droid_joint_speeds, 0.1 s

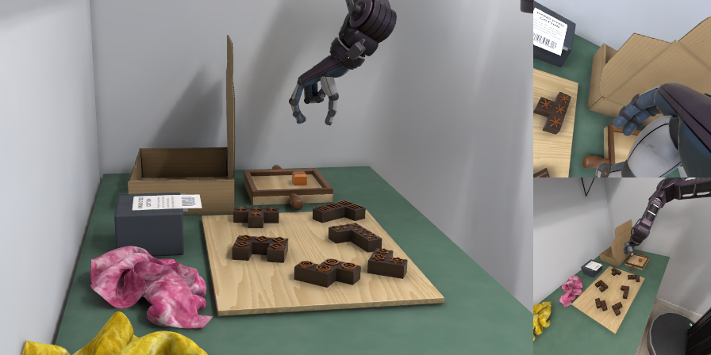R joints 88 16 -121 101 49 -81 129, 502 -43 980, 0 0 -100, 87 -50 0, 39, tips 13 14 104, 20 65 105, 5 65 105, -8 34 55, -18 33 50. Torso joints 810. Base. Camera 769 1208 1224, -14 -95 -27, -99 14 1

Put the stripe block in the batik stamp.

[-0.02, -0.02, -0.01, -0.01, -0.01, 0.00, 0.02, 0.52, 0.000, 0.000, 0.000, 0.000, 0.000, 0.000, 0.000, 0.000, 0.000, 0.000, 0.000, 0.000, 0.000, 0.000, 0.000, -0.081, 0.000, 0.000, 0.00]
